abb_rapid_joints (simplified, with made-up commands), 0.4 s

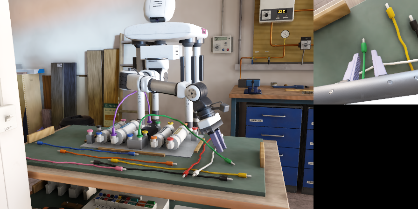R joints 7 93 -95 80 -83 60 -5, 761 419 75, 9 43 -90, 98 -22 0, 26. Torso joints 671. Base. Camera 1785 527 429, -93 -32 -18, -32 95 -2
MoveAbsJ [7.0,93.3,-94.8,80.1,-83.4,60.1,-5.5], v10, fine, tool0;
g_MoveTo 26.2;
Set_torso [671.4];
Set_base [0.0,0.0,0.0];

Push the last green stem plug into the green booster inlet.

MoveAbsJ [3.7,91.7,-98.2,78.6,-88.3,56.0,4.2], v150, fine, tool0;
